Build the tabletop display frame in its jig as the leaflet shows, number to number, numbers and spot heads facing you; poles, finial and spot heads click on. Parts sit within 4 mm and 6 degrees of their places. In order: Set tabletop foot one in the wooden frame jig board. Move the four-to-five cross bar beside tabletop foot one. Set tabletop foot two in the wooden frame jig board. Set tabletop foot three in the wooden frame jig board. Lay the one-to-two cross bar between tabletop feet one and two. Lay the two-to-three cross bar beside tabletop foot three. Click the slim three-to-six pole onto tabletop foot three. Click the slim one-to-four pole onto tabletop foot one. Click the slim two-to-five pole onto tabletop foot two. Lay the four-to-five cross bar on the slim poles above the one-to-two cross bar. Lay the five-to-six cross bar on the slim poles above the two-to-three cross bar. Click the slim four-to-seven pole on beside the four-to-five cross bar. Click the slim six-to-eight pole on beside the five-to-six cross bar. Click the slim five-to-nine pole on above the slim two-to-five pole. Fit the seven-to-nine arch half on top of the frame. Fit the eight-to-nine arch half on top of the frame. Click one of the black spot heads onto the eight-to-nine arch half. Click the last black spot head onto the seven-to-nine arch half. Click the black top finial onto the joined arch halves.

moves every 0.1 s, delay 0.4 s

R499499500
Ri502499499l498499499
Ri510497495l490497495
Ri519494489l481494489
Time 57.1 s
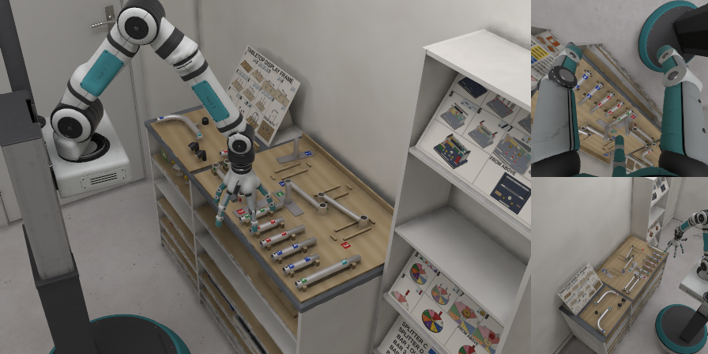C538 R485803599500600500457500590158t500410647i585472647m553573647r447573647l415472647e426658604

Ri518494489l482494489
Ri516495489l484495489
Ri512496490l488496490
hold
Ri505499496l495499496
Ri502500499l498500499
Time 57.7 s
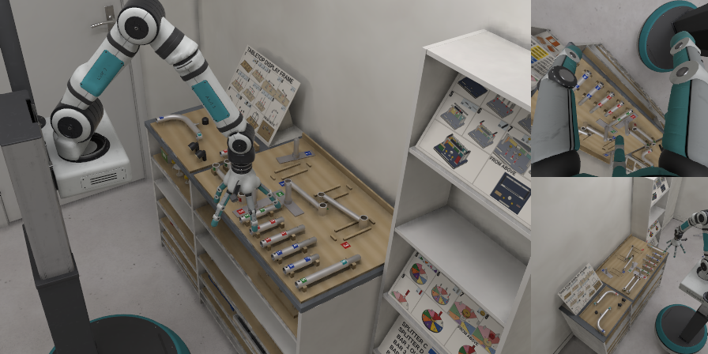C538 R485803599500600500457500590158t500410647i604466636m553573647r447573647l396466636e426658604

Ri501500500l499500500 B503501500
B511505500
B522509500
B532513500
B539516500
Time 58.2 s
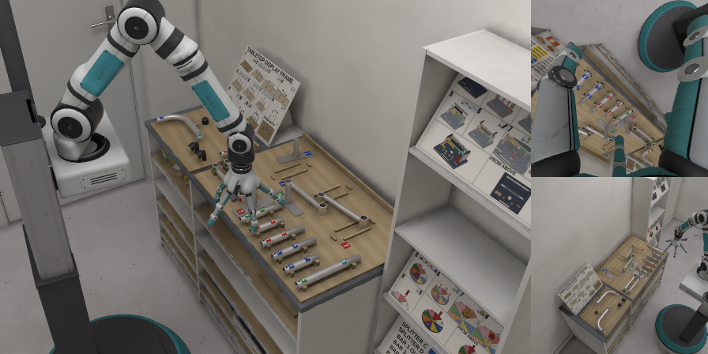C538 R485803600500600500457500590158t500410647i613464629m553573647r447573647l387464629e426658604

B543518500
B544518500
B542517500
B537515500
R498499498 B530512500
